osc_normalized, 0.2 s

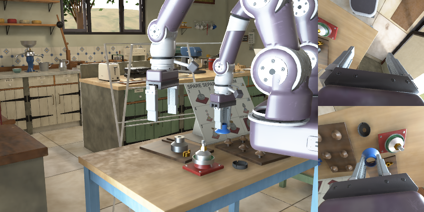R 363 -230 992, 0 -1 -100, 33 94 -1, 32. L 381 163 1111, 0 0 -100, 0 100 0, 94. Base. Camera -114 940 1315, 54 -82 -20, -84 -55 -1

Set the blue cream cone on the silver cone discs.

[0.096, 0.274, 0.023, 0.000, 0.000, 0.000, 0.52, 0.000, 0.000, 0.000, 0.000, 0.000, 0.000, -1.00, 0.000, 0.000, 0.000]
